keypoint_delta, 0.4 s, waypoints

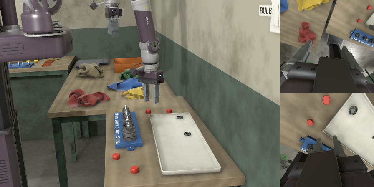R 30 387 1237, -1 100 0, 78 1 -63, 36. L -133 141 1511, 0 100 0, 27 0 -96, 94. Base. Camera 473, -1 28 96, 100 4 0

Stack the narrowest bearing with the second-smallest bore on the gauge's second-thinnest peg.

R615547484502500501502500501 L500500500499500499499500499 B500500500
